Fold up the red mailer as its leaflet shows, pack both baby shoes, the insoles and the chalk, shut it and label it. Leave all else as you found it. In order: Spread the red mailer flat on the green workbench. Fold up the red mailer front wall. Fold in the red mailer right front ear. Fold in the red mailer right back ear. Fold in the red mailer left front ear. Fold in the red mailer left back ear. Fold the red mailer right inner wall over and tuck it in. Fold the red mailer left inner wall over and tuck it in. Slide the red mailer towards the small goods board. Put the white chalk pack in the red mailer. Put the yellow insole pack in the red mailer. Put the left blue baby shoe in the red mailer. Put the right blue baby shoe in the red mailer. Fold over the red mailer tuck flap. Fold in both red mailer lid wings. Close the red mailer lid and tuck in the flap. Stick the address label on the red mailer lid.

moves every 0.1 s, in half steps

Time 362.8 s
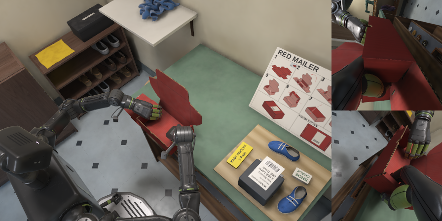C553 R473752390523597504435512575004t516541622i521559624m504560624r488560620l473561609e480720300 L448752436559574533436517575000t520452620i519440626m503445625r488449622l472447609e334740448

hold
R500500503t502525488i499489496m500494497r500498500l500499500
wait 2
R499500501t502526487i499486495m501492497r500497499l500499500
hold
R500500503
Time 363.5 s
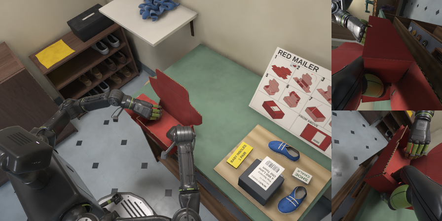C553 R473752390522597504435512575004t516541622i520560624m505560624r488560621l473560609e480720300 L448752436559574533436517575000t520452620i519440626m503445625r488449622l472447609e334740448

hold
Ri500486495l500499500
hold
Rt500521490i500489496m500493497 L503518506496500510500t498483492i501519493m501506497r500503499
R497502503t500517494i500491497m500495498r500498500l500499500 L506518508493498523500t498487494i501517494m501505497r500502499
R496502504t500509497i500496499m500497499r500499500 L506516508490498532500t498489495i502516494
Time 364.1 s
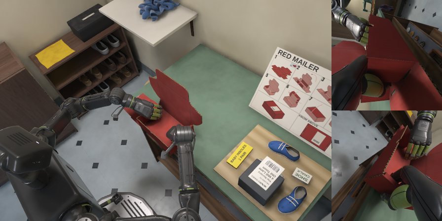C553 R473752390523597504435512575004t516541622i521560624m504560624r488560621l473559609e480720300 L448752436555577532435515575000t520451620i519440626m503445625r488449622l473447609e338738448

Rt500501500i500501500m501500500r500501500l500501500 L506516508489498536500t498490496i502515495m501504498r500500499
Rt500499499i500503500m500503500r500503500l500503500 L506518508489496539500t497491496i501514495m501503498l500499500
Rt500502499i499500500m500501500r500501500l500501500 L503520508488496540500t495492497i500513496m500502500r500501500
R499500501t500500499i500501500m500502500r500502500l500502500 L499520507491498530500t495493497m500502499r501500500
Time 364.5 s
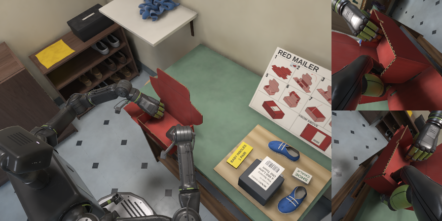C553 R473752391523597504435512575009t516537623i521561624m505562624r488562621l473560609e480720300 L449752436531592525431504572000t522452621i519441626m504446624r488450621l473447609e349731449

R499498501i500501500l500502500 L496520507498500517500i501512496
Rt500490500i501508500m500507500r500506500l500508500 L496522507500500508500t495493497m500501499
Rt499490501i500506501m499502501r500503500l500506500 L495522506
R499496504499500501500t499486501i500508501m499506501r500507500l500509500 Lt495494497r499499500
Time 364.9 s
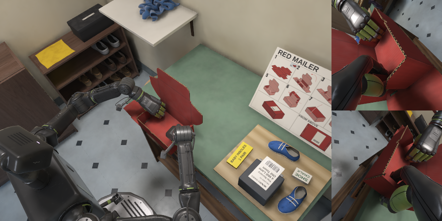C553 R473752391523597504435512575017t516533623i521566625m505565624r488565621l473565609e480720301 L449752436527593524430502572000t522453621i519441626m504447624r489450621l473447609e351730448

R499496507497500503500t499495501i500501500m499502500r500503500l500504500
R499496510496500504500t500493501i500505500m500507500r500507500l500508500
R499496510496500504500t500499500i500501500m500502500r500502500l500502500
R498496511495500506500t500494500i500506500m500507500r500507500l500507500
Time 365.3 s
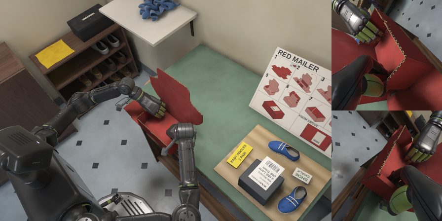C553 R473752392520598502435512575033t515523624i521571625m504571625r487571621l473573609e479719304 L449752436527593524430502572000t522453621i519441626m504447624r488449621l473447609e351730448

R499496513496500507500t500499500i500501500m500502500r500501500l500501500
R499498513497500506500t500493500i500507500m500507500r500507500l500507500
R498498511496500504500t500499500i500501500m500501500r500501500l500501500
R499500510496500504500t500493500i500506500m500506500r500506500l500506500
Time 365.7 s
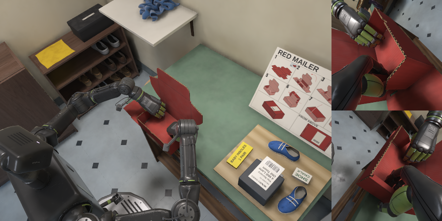C553 R473751395515599499434511574042t515519624i521576625m504576625r487576621l473578610e479719308 L449752436527593524430502572000t522453621i519441626m504447624r488449621l473447609e351730448

R499506510496500504500
R500514506
R499520501
R500522500
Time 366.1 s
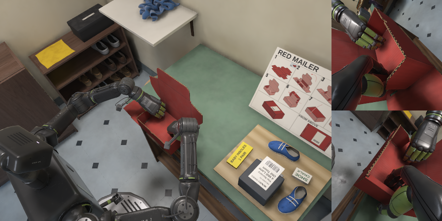C553 R472753396512599498434510574051t514513624i521578625m504581625r487581621l473583610e478719310 L449752436527593524430502572000t522453621i519441626m504447624r488449621l473447609e351730448

Ri500503501
R501520499i501504501
Ri501505501
Ri501506501
Li501511497
R501522499i501507502 Lt498497499i501505499
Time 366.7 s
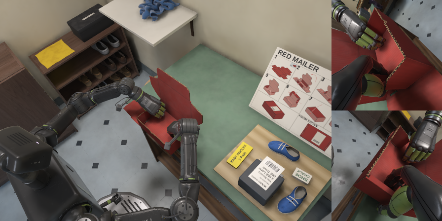C553 R472753396512599499434509574051t515513624i521577625m504581625r487581621l473583610e478720309 L449752436527593524430502572000t522453621i519441626m504447624r488449621l473447609e351730448

R501524499i501508502 L496520507t500501500i500499500m500499500
Lt500502500i500498500m500498500r500498500l500498500
Ri501510501 L497518506t499500500i500501500m500501500r500499500l500499500
Lt499501500i500499500m500498500r500498500l500498500
Ri501511501 L497514506m500499500l500498500
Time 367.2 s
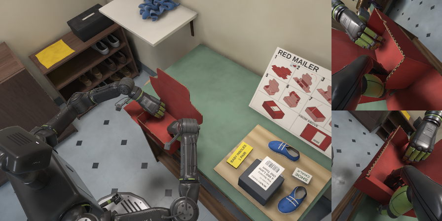C553 R472753397511599499434508574051t515513624i521577625m504581625r487581621l473583610e478720309 L449752436527593524430502572000t522455621i518439626m504446624r488448621l473445609e351730448

Ri500512501 L497508506t497512502i501493500m500492501r500488501l500491500
L499498504t494514503i502495500m500494501r500493501
Ri500513500 L497468500t495514502i503493499m500492501r500490501l500492501
Ri500514500 L496426496t496506502i504497500m500497501r500497500
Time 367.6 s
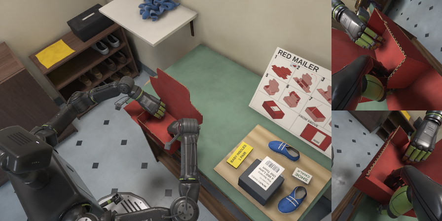C553 R472753397511599499434508574051t515513624i521577625m504581625r487581621l473583610e478720309 L448749436525594524430500572017t517468624i520433625m504438625r488439622l473437609e352729449

L490402496499498501500t498504501i502500500m500496501r500495500l500495500
Ri500515500 L481400497497496500500t499503500m500497500r500497500l500496500
L466426504490490499500t499505500i499499500m500495500r500495500l500494500
Ri500515500 L448462515480482498500t500501500i499501500m500499500r500499500l500499500
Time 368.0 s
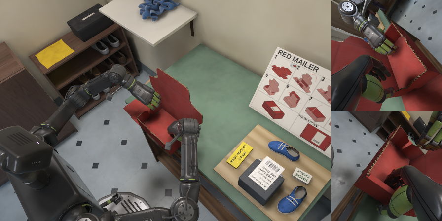C553 R473753396511599499433508574051t515513624i521578625m504581625r487581621l473583610e478720309 L445731435525594523429502570023t515472624i522433625m504434625r488434622l473432609e352720451

Ri500515501 L436488523474476498500t500505500i500496500m500495500r500495500l500495500e426508516
L432500524473476497500t500501500i500499500m500499500r500499500l500499500
L433502526473476497500t500507500i500493500m500494500r500493500l500493500
Ri500516500 L435504524474474498500t500501500i500498500m500499500r500498500l500499500
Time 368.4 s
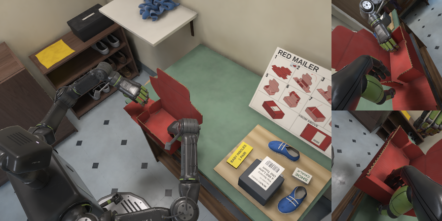C553 R473753396511599499434508574051t515513624i521578625m504581625r487581621l473583610e478720309 L429728440524597507417517553032t515476624i521430625m504430625r487429622l472427609e334723453

Ri500517500 L436506523476474497500t500507500i500494500m500494500r500494500l500494500
L437512521477474495500t500501500i500499500m500499500r500499500l500499500
L440518518478474491500t500505500i500495500m500495500r500495500l500495500
Ri500518500 L445524515482472487500i500497500
